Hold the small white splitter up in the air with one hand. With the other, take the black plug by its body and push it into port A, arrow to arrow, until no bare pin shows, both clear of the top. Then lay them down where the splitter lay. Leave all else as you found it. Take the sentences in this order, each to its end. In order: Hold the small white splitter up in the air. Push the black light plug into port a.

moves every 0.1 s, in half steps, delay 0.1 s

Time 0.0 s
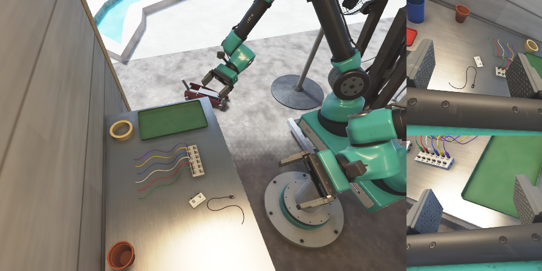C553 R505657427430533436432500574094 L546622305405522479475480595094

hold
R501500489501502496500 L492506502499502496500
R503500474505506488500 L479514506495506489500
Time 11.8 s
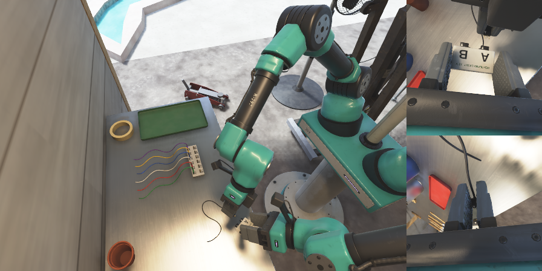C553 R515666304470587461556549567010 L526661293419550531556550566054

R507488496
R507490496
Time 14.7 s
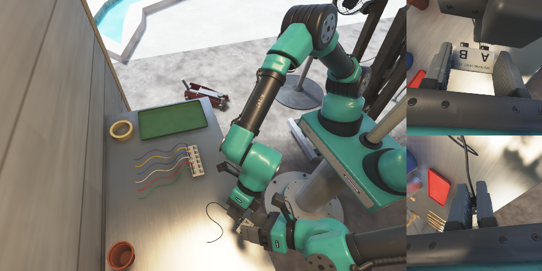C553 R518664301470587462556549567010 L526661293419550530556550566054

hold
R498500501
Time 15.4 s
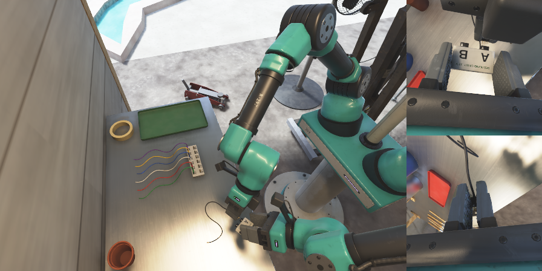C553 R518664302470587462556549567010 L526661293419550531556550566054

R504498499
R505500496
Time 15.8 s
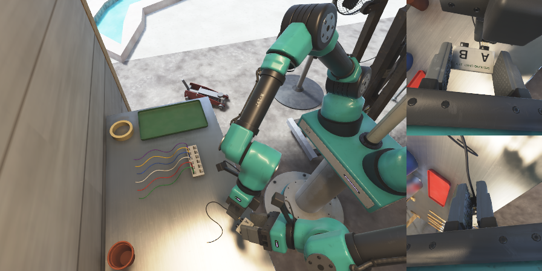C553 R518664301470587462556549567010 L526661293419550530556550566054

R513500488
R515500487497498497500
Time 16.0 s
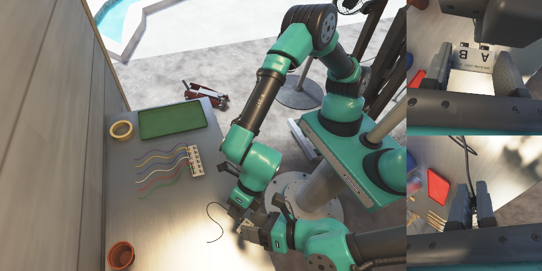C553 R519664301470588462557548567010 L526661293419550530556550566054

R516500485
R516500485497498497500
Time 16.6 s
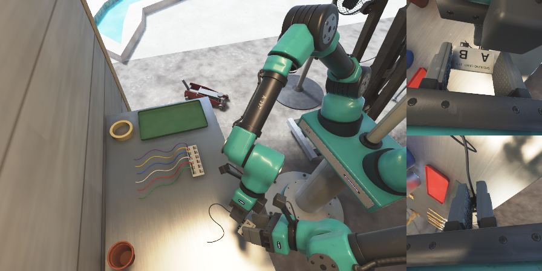C553 R520664299471587461557549566010 L527661292419551530556550566054

R495500506
R493498506502500501500
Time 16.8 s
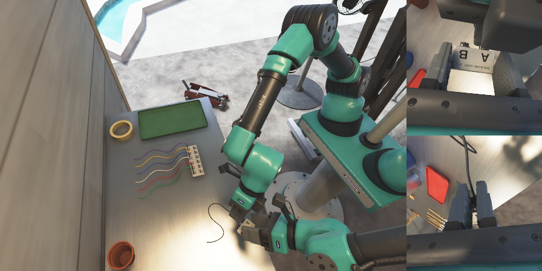C553 R520664300470587461557549566010 L526661292419551530556550566054

R493500506
hold
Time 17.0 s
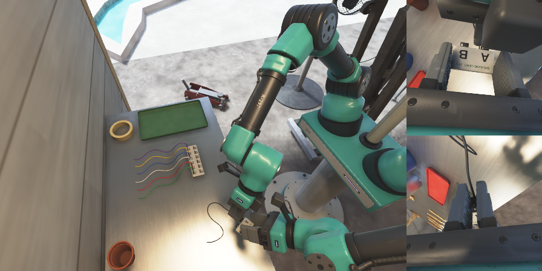C553 R519664301470588462557548567010 L526661293419550531556550567054

hold
R502500499
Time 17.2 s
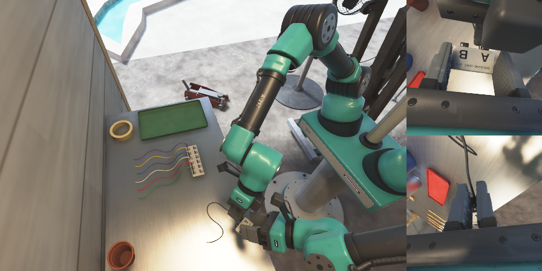C553 R519664301470588462557548567010 L526661293419550531556550567054

hold
hold
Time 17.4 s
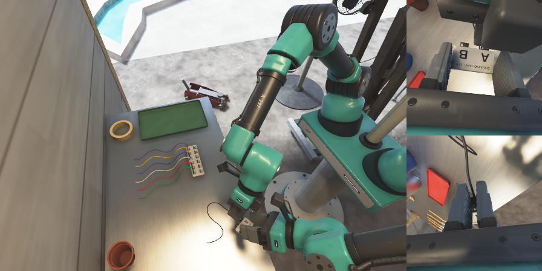C553 R519664301470587462557548567010 L526661293419550531556550566054

R500500500
hold
R500500500500500500518
hold
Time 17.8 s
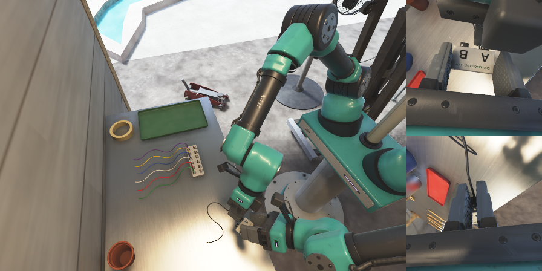C553 R519664301470587462557548567010 L526661293419550531556550567054

hold
hold
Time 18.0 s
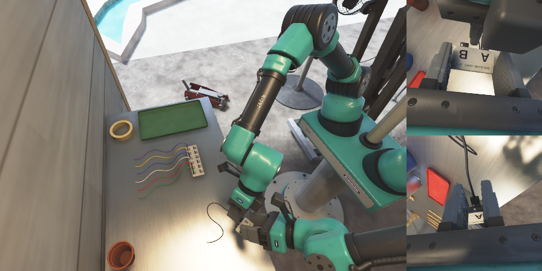C553 R519664301470587462557548567025 L526661293419550531556550566054

hold
hold
R495492510
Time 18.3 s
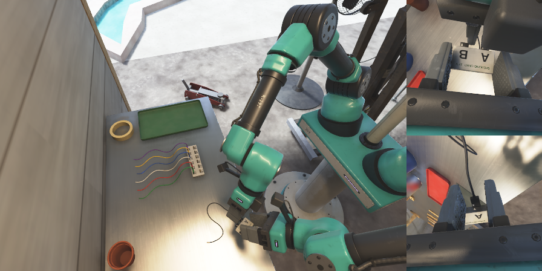C553 R519664301470587462557548567028 L526661293419550531556550566054

R490482522
R490474536500502500500
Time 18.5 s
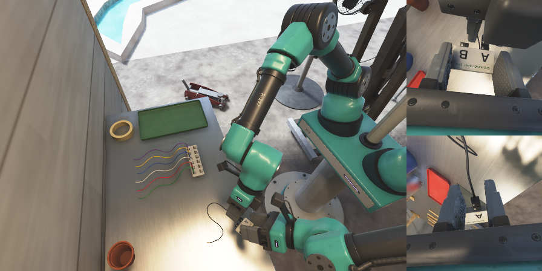C553 R518663302470587462557548567028 L526661293419550531556550566054

R494470543501502502500 L497502503
R502460554501502504500 L483506513505502496500
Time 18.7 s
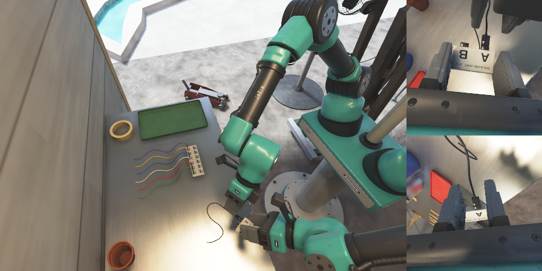C553 R517660306469587462557549566028 L526661293419550531556550566054

R508456562503502503500 L466510527510504491500
R518452568504504505500 L453514539512506486500
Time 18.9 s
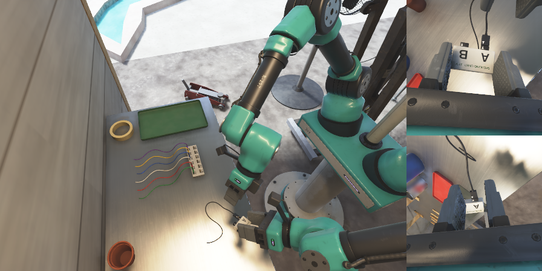C553 R518655313468587463557549566028 L523662295420551533557547567054

R526454565504504505500 L445520546514508485500
R530456560503502503500 L438524550516510483500
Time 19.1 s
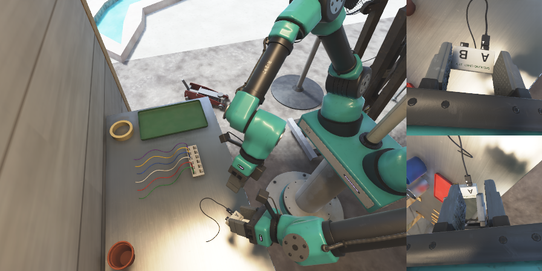C553 R520650320465587464557550566028 L518664300424553538562540568054

R530464552505502503500 L433530554517510480500
R527470542503502503500 L430534559519510480500
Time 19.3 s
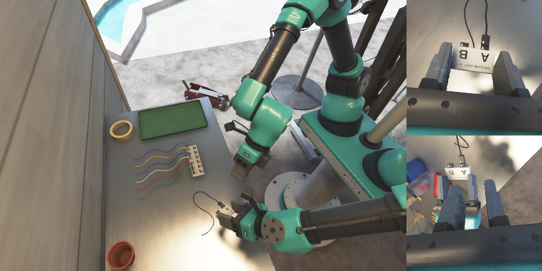C553 R523646326464587466556550566028 L511667305430556544567531567054

R522478531502502501500 L431540556519510480500
R512488519 L436544552520510482500
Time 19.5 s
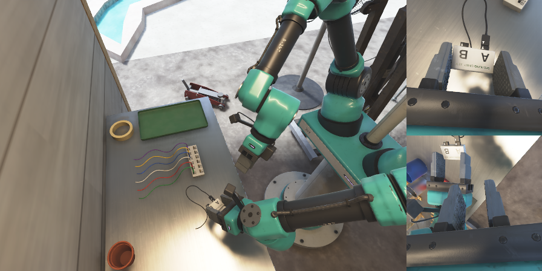C553 R526643329463587467556550566028 L505670310434557549570524567054

L448546543518510484500
L460548533514508485500
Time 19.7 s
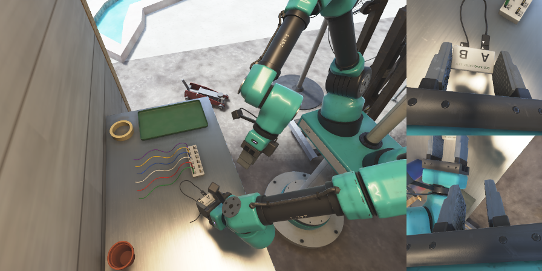C553 R527642332462587467557549566028 L497676316442558557575512565054

L470548526513506488500
L480544516508504491500
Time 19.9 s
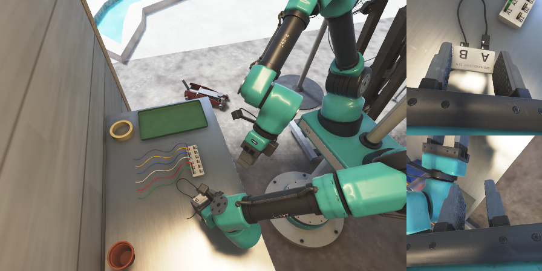C553 R527642332462587467557549566028 L493680319446558561577506563054

L488540510
L493530504502500499500
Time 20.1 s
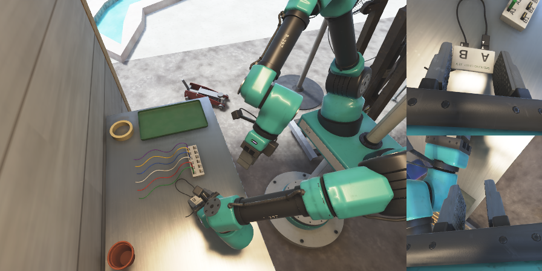C553 R527642332463587467557549566028 L491686322450558564579500562054

L498522501
L500512500
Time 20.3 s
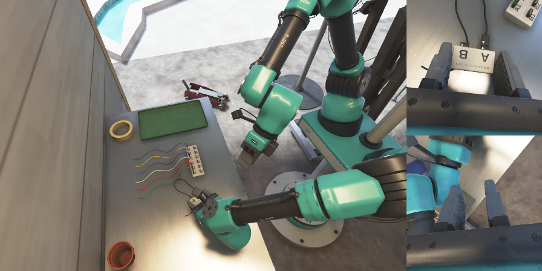C553 R527642332463587467557549566028 L490689322449557565579500562054

L500504500
hold
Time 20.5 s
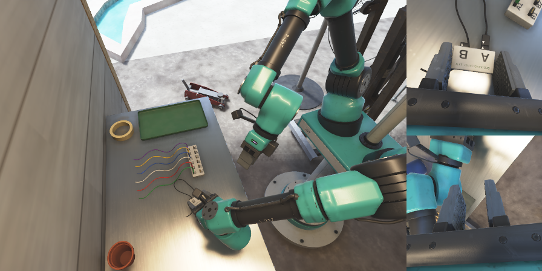C553 R527642332463587467557549566028 L490690322449557565579500562054

hold
L501504502499500498521
hold
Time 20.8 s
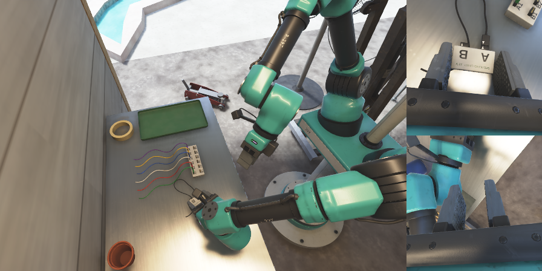C553 R527642332463587467557549566028 L490690322449557565579500562056

hold
L500500500
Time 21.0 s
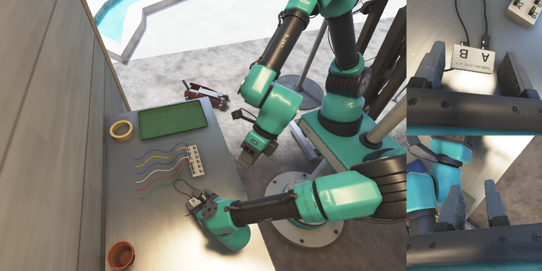C553 R527642332463587467557549566028 L490690322450557565579500562069

L500498500
L500484500
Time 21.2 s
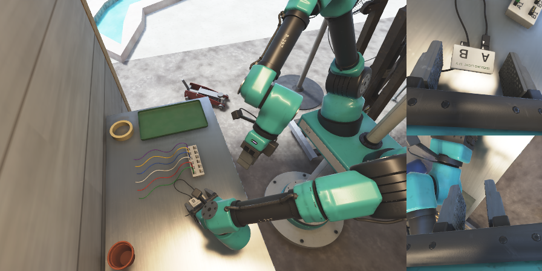C553 R527642332463587467557549566028 L490690322450557565579500562075

L502468499
L503450497
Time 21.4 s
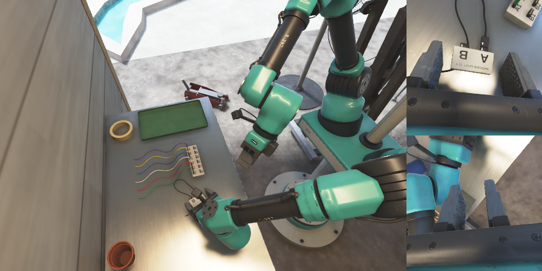C553 R527642332463587467557549566028 L490689322450557565579499562075

L504442493
L507434489
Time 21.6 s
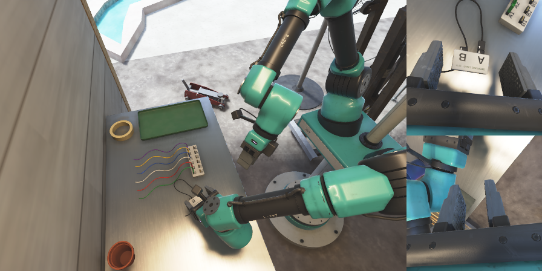C553 R527642332463587467557549566028 L491682322450558565579499562075

L509436489
L509442489
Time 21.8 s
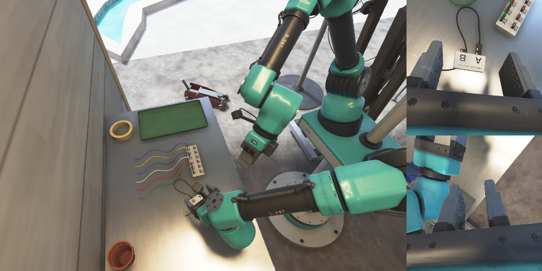C553 R527642332463587467557549566028 L491675320450558564579500562075

L508456491
L505476494
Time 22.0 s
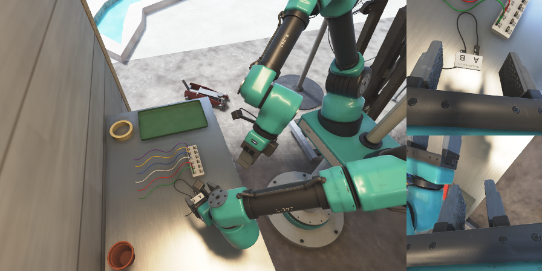C553 R527642332463587467557549566028 L492669319450558564579500562075

hold
L500500500
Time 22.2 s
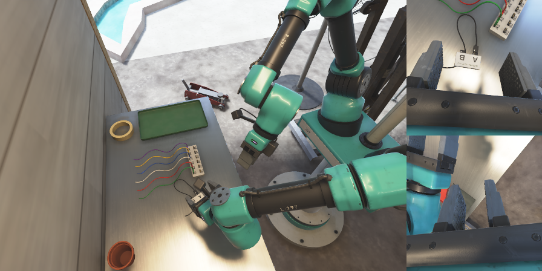C553 R527642332463587467557549566028 L493667319450558564579499562075

hold
hold
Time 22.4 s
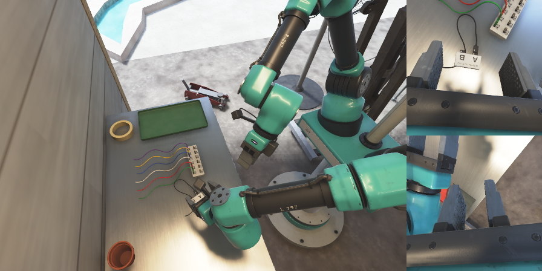C553 R527642332463587467557549566028 L493667319450558564579499562075

hold
hold
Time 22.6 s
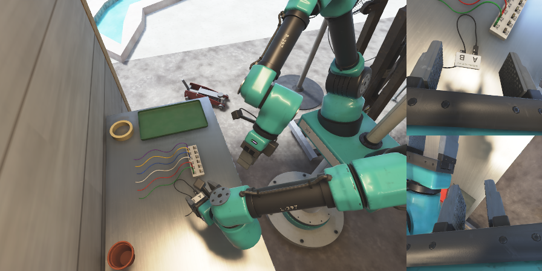C553 R527642332463587467557549566028 L493667319450558564579499562075

hold
hold
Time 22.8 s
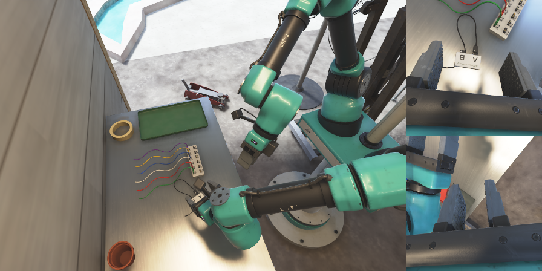C553 R527642332463587467557549566028 L493667319450558564579500562075

done
